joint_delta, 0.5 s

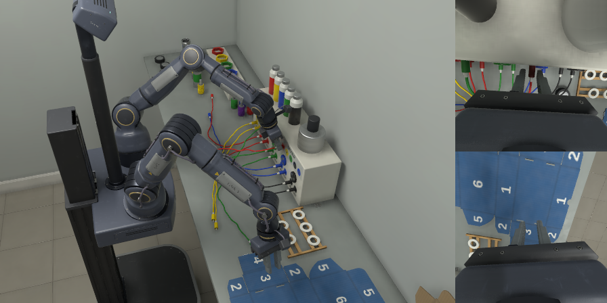R joints 23 20 -20 95 -24 42 48, 386 -557 156, 6 -25 -97, -97 -26 0, 24. L joints -14 57 24 71 -58 58 56, 612 -25 160, 35 -1 -94, -1 -100 0, 23. Torso joints 586. Base. Camera 19 -1293 1301, 22 73 -65, 96 -29 0

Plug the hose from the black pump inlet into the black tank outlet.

R499499500500500501500500 L498397479619518526668500 B500500500
